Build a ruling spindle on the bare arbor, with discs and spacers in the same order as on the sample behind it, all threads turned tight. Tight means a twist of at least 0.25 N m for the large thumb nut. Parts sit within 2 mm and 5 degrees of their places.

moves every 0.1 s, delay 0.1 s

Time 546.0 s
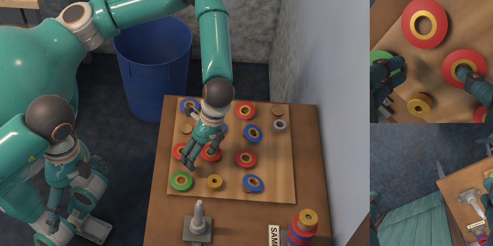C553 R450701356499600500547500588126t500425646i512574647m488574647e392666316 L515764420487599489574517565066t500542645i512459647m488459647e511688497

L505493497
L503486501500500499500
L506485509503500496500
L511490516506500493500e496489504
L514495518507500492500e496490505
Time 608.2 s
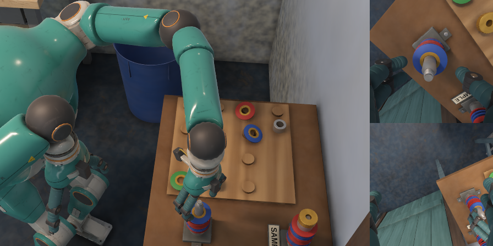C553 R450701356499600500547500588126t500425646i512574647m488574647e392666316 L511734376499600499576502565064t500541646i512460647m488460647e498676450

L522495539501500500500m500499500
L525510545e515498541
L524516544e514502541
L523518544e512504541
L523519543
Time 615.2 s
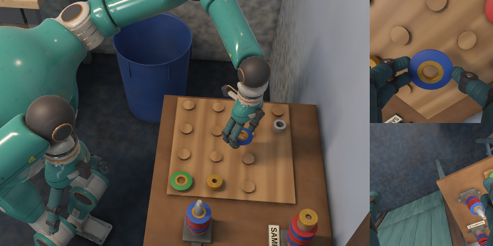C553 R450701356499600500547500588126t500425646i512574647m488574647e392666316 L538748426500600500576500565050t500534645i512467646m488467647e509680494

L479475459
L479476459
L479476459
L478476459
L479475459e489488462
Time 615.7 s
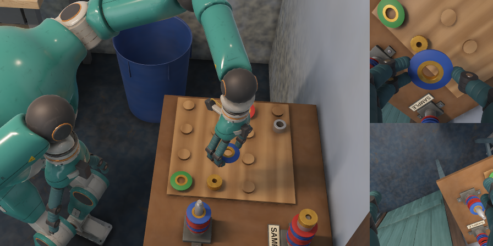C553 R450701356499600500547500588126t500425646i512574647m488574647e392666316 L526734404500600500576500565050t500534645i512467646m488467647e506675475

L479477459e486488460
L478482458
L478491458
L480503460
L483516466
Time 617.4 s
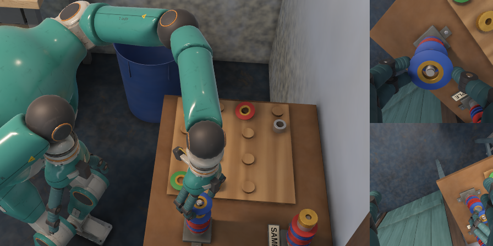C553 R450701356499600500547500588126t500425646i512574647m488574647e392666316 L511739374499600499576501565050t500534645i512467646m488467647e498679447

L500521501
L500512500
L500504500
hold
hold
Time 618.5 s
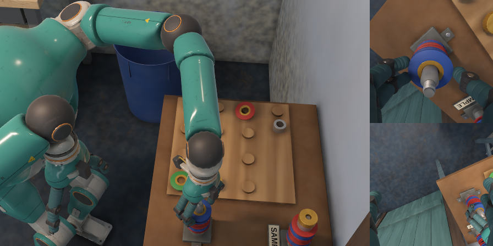C553 R450701356499600500547500588126t500425646i512574647m488574647e392666316 L511744374500600499576501565054t500536646i512465647m488465647e498680447

L504463512t500506500i500495500m500494500
L509465523
L514482536500500501500
L517501546
L519511549i500499500
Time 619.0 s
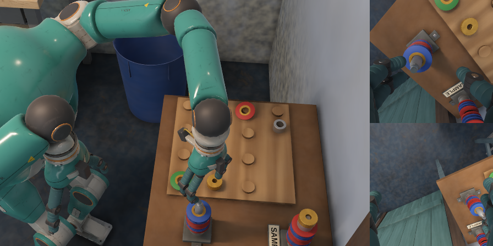C553 R450701356499600500547500588126t500425646i512574647m488574647e392666316 L515730386499600498576502565065t500542646i512460647m488460647e502673462

L519514549e512500546
L518516548
L517516548
L518516549
L518515548
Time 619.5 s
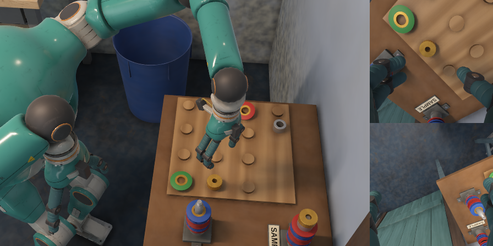C553 R450701356499600500547500588126t500425646i512574647m488574647e392666316 L525738412499600498576502565066t500542646i512459647m488460647e507675487

L518516548
L518516548
L518516548e495507537
L518516548
L518515548
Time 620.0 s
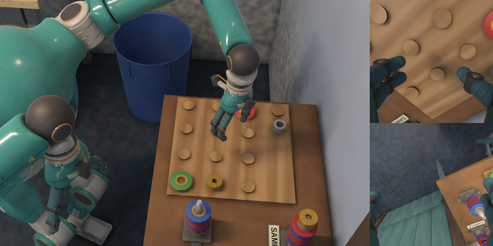C553 R450701356499600500547500588126t500425646i512574647m488574647e392666316 L535748441499600499576502565066t500542646i512459647m488460647e505680509

L519516548
L518516547
L516514543
L512510533
L509507522
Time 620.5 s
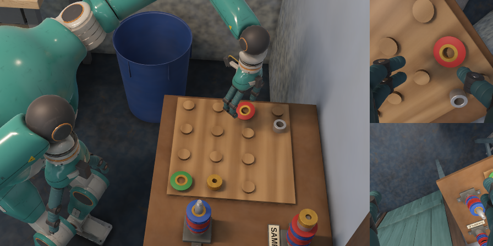C553 R450701356499600500547500588126t500425646i512574647m488574647e392666316 L544755463499600499576502565066t500542646i512459647m488460647e501686524

L504504510
L501501503
hold
hold
hold
L494503492499500501500
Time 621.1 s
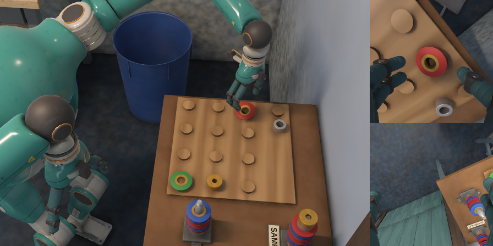C553 R450701356499600500547500588126t500425646i512574647m488574647e392666316 L545756468499600499576502565066t500542646i512459647m488460647e500686525

L487507484498499502500e503498494
L484512481498499503500e504498492
L486514482498500502500
L491516488
L496515495
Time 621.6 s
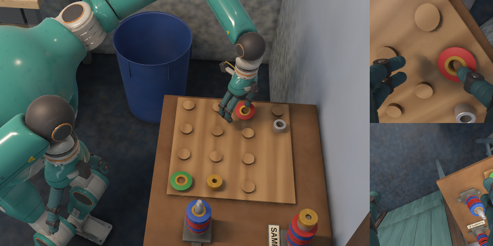C553 R450701356499600500547500588126t500425646i512574647m488574647e392666316 L539762459496600496575506566066t500542646i512459647m488460647e502687522

L501510502
L505504506
L507500507
L507499506
L504492504
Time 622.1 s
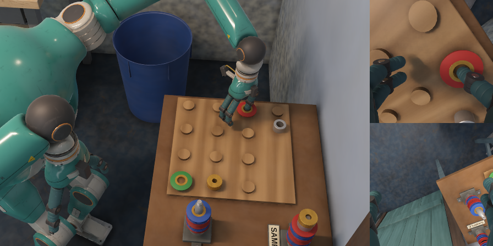C553 R450701356499600500547500588126t500425646i512574647m488574647e392666316 L541765461495600496575506566066t500542646i512459647m488460647e502688522

L502486503
L507484508501500499500
L513488516502500498500
L515493518503500498500
L513496517502500498500
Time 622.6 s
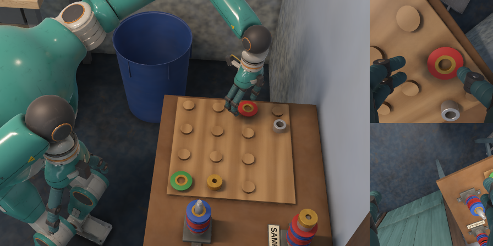C553 R450701356499600500547500588126t500425646i512574647m488574647e392666316 L546759467498600498575503566066t500542646i512459647m488460647e501687525

L507498510501500498500
hold
hold
hold
hold
L502511497
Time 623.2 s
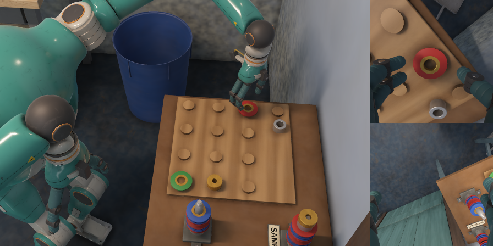C553 R450701356499600500547500588126t500425646i512574647m488574647e392666316 L547758470499600499575501566066t500542646i512459647m488460647e500687526

L504521494501501500500
L503523495
L501519498e504501493
L500511500e502501497
L500503500e501501499
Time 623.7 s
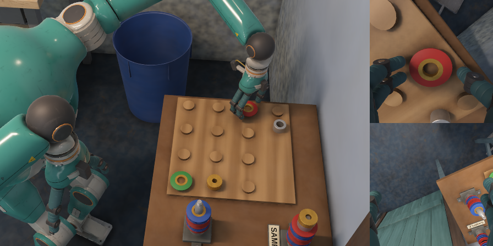C553 R450701356499600500547500588126t500425646i512574647m488574647e392666316 L549768468499600500576501565066t500542646i512459647m488460647e503689522

hold
hold
Lt500496500i500504500m500504500
Lt500495500i500505500m500505500
L500500500t500495500i500505500m500505500
Lt500495500i500505500m500505500
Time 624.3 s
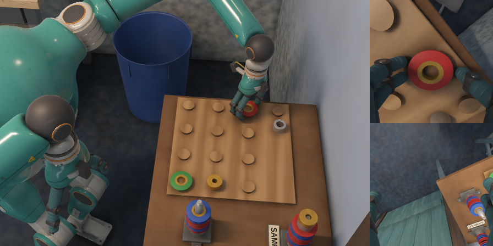C553 R450701356499600500547500588126t500425646i512574647m488574647e392666316 L548768468499600500576501565056t500537646i512464647m488464647e503689522

Lt500495500i500505500m500505500
Lt500495500i500505500m500505500
Lt500500499i500500499m500501500
Lt500495499i500504499m500504499
Lt500489498i500507499m500507499
Lt500485497i500511499m500510498
hold
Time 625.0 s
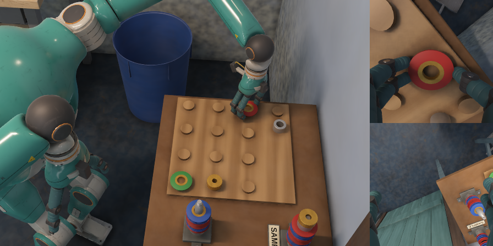C553 R450701356499600500547500588126t500425646i512574647m488574647e392666316 L548768468499600500576501565050t500534645i512466646m488467647e503689522

Lt500486497i500512498m500511498
hold
hold
L499488496
L496476490
L491471477
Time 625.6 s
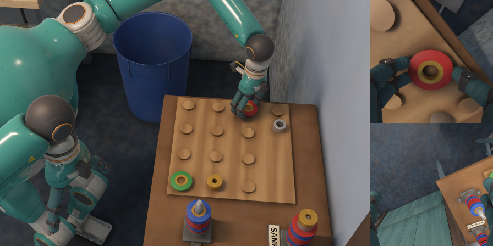C553 R450701356499600500547500588126t500425646i512574647m488574647e392666316 L548763466499600500576501565050t500534645i512467647m488468647e503687522

L486472464500500501500
L482474456
L481477453e507487471
L481479453e506486468
L481479454
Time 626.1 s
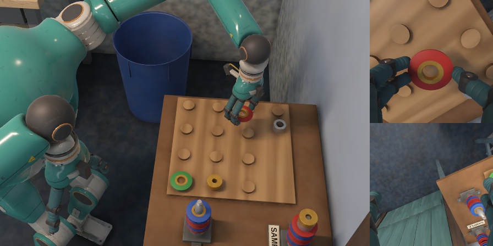C553 R450701356499600500547500588126t500425646i512574647m488574647e392666316 L540751446499600500576501565050t500534645i512467647m488468647e506681509

L481478453
L481479453500500501500
L481479452
L481479453
L481479453e495487459
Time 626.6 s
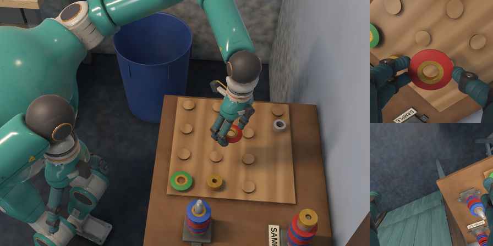C553 R450701356499600500547500588126t500425646i512574647m488574647e392666316 L530739420498600500576501565050t500534645i512467647m488468647e507676488

L481479453
L481479453
L481480453
L481484452
L480490452
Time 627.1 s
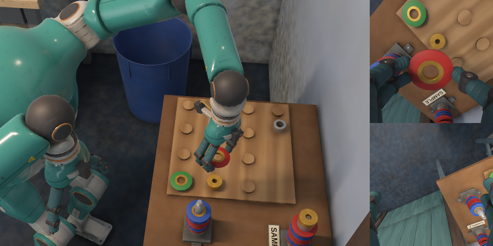C553 R450701356499600500547500588126t500425646i512574647m488574647e392666316 L518727392498600500576502565050t500534645i512467647m488468647e502672464

L481504455
L484517461
L490520473
L494515484
L497508493
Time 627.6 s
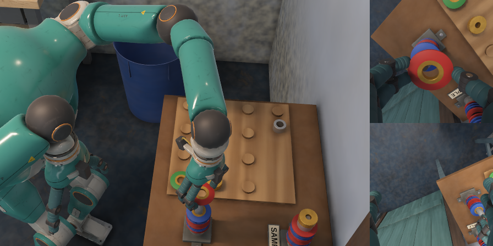C553 R450701356499600500547500588126t500425646i512574647m488574647e392666316 L511733374498600500576502565050t500534645i512467647m488468647e496677446

L499503498
hold
hold
L500504500
L500509500500499501500
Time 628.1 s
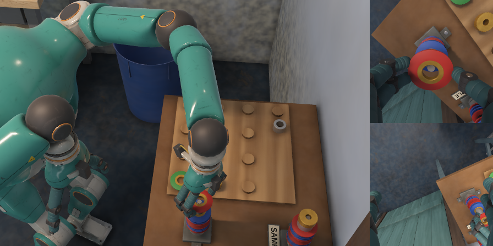C553 R450701356499600500547500588126t500425646i512574647m488574647e392666316 L511735373498600500576502565050t500534645i512467647m488468647e496677446

L500514501
L500518501500500500500
L500520500
L500518500
L500511500
